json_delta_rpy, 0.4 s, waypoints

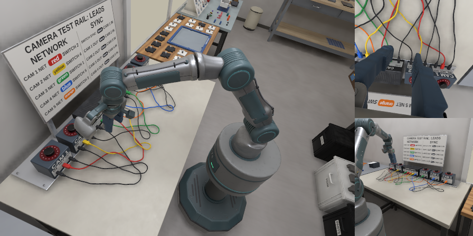R 699 62 177, 13 -7 -99, 51 86 1, 45. Base. Camera 566 563 842, -16 -65 -74, -98 5 17

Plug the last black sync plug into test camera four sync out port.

{"arm": {"position": {"x": -5.9, "y": 2.3, "z": 2.0}, "rotation": {"roll": 0.1, "pitch": 0.5, "yaw": -0.1}}, "base": {"forward": 0.7, "left": 0.6, "turn_left": 0.0}}
